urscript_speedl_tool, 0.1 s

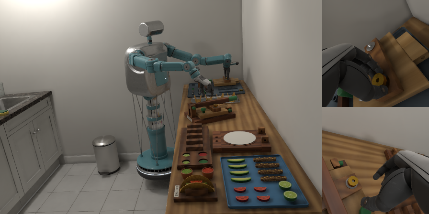R 249 548 1832, 11 99 12, 70 1 -71, 28, tips 14 17 124, 15 77 125, 6 43 74. L 552 648 2643, -1 100 0, 2 0 -100, 24, tips 15 -26 124, 24 -65 126, 6 -65 126. Base. Camera 734, -3 31 95, 99 11 0

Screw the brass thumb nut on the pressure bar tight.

speedl(in_tool([0.000, 0.000, 0.000, 0.00, 0.00, 0.00]), a=5) # right
rq_move(180) # right
set_thumb([0.000, 0.000, 0.000]) # right
set_index([0.000, 0.000, 0.000]) # right
set_middle([0.000, 0.000, 0.000]) # right
speedl(in_tool([0.000, -0.005, 0.001, 0.00, 0.00, 0.08]), a=5) # left
rq_move(234) # left
set_thumb([0.000, 0.000, 0.000]) # left
set_index([0.000, 0.000, 0.000]) # left
set_middle([0.004, 0.010, 0.004]) # left
set_base([0.000, 0.000, 0.00])
